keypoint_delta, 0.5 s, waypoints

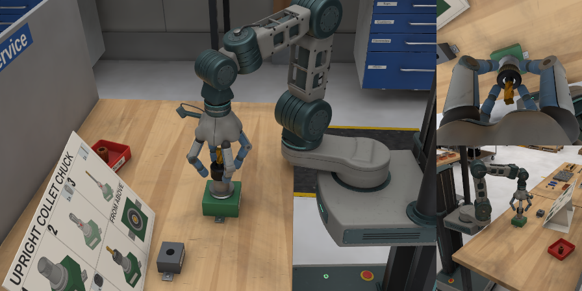R -31 710 907, -1 100 0, 94 1 33, 61, tips 0 -40 157, 40 0 157, 0 40 157, -40 0 157. Base. Camera 834, -3 58 81, 100 5 0

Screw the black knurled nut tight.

R500501500508500503492500497t500505500i495500500m500495500r506500500 B500500500
